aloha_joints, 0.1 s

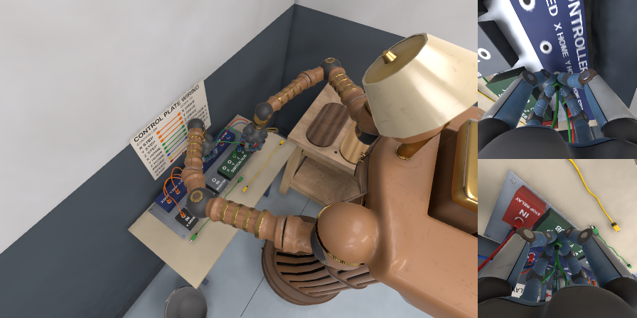R joints 58 83 -102 127 70 -74 -11, 579 -185 128, 17 13 -98, 12 98 15, 9, tips 0 -15 178, 15 0 178, 1 13 178, -14 0 177. L joints 14 77 -92 69 82 -81 -103, 774 -38 80, -3 -8 -100, 93 37 -6, 9, tips 0 14 177, 14 -2 178, -1 -14 177, -14 1 178. Torso joints 393. Base. Camera 230 510 1221, 28 -46 -84, -86 -50 -1
[0.237, 1.343, -1.601, 1.197, 1.437, -1.406, -1.795, 0.04, 0.000, 0.014, 0.177, 0.014, -0.002, 0.178, -0.001, -0.014, 0.177, -0.014, 0.001, 0.178, 1.005, 1.450, -1.789, 2.211, 1.222, -1.289, -0.187, 0.05, 0.000, -0.015, 0.178, 0.015, 0.000, 0.178, 0.001, 0.013, 0.178, -0.014, 0.000, 0.177, 0.393, 0.000, 0.000, 0.000]

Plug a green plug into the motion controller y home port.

[0.230, 1.328, -1.606, 1.179, 1.426, -1.396, -1.803, 0.00, 0.000, -0.014, 0.157, -0.028, 0.000, 0.143, 0.000, 0.025, 0.145, 0.027, 0.000, 0.144, 1.005, 1.450, -1.788, 2.208, 1.223, -1.289, -0.189, 0.00, 0.000, 0.014, 0.157, -0.027, 0.000, 0.143, 0.000, -0.028, 0.143, 0.025, 0.000, 0.144, 0.393, 0.000, 0.000, 0.000]
